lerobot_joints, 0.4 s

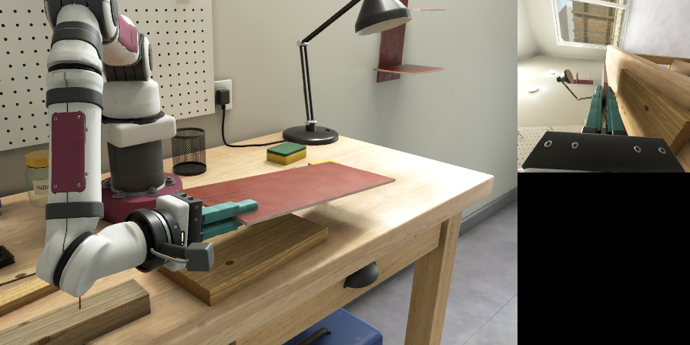R joints 124 68 84 6 126 68, -10 -348 115, 99 10 -12, -12 -1 -99, 5. Camera -373 -789 381, 62 71 -34, 76 -66 0
{"j1.pos": 123.8, "j2.pos": 67.7, "j3.pos": 83.7, "j4.pos": 6.3, "j5.pos": 126.4, "j6.pos": 67.6, "grip.pos": 7}

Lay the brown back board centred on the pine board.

{"j1.pos": 131.6, "j2.pos": 73.9, "j3.pos": 70.5, "j4.pos": -7.2, "j5.pos": 137.6, "j6.pos": 62.8, "grip.pos": 0}
